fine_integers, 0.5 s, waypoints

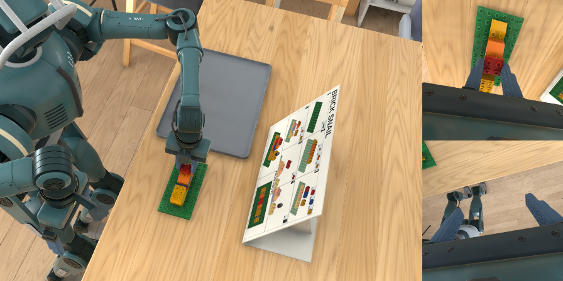R 325 -354 326, 0 0 -100, 0 -100 0, 110. L 464 -4 93, 0 -1 -100, 100 2 0, 31. Base. Camera 645 -718 1241, -10 58 -81, 96 28 8
32486,-35407,32566,-31412,1,-4,11000,46436,-442,9287,21928,22365,-98,3074,0,0,0

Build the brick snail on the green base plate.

32498,-35410,32563,-31414,0,-3,11000,46448,-447,7953,21936,22367,-100,48,-16,10,1
